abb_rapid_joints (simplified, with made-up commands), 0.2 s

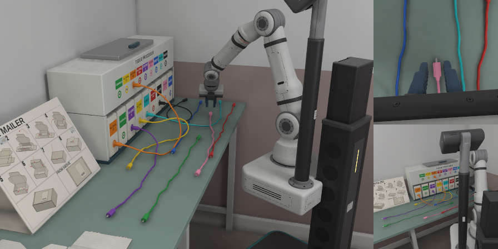R joints -1 16 120 -46 32 87, 564 -77 59, 34 -38 -86, -75 -66 -1, 24. Torso joints 345. Base. Camera -762 1444 713, 65 -67 -35, -71 -70 0
MoveAbsJ [-0.9,15.7,120.2,-46.5,31.8,87.5], v10, fine, tool0;
g_MoveTo 24.3;
Set_torso [345.5];
Set_base [0.0,0.0,0.0];

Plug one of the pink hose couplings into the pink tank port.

MoveAbsJ [-1.0,15.8,119.9,-46.2,32.2,87.4], v10, fine, tool0;
